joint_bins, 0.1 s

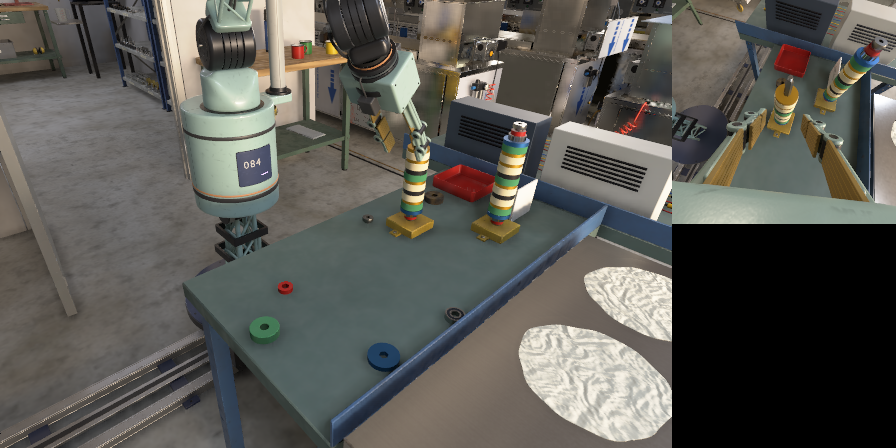R joints 11 34 115 42 54 37, 664 69 252, -10 57 -82, 98 18 1, 71. Torso joints 162. Camera 1252 -669 609, -63 58 -52, 67 75 2

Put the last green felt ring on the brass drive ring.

134 132 125 125 130 125 102 128
